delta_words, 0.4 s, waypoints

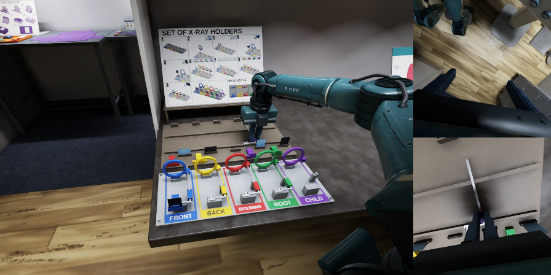R 173 435 577, -1 100 0, 99 0 15, 11. L -455 221 -47, 0 100 0, -87 0 -49, 110. Base. Head -29 37. Camera 463, 0 60 80, 100 0 0

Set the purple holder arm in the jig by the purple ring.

R right 8 up 67 near 30 close 11 B500500500 E501500
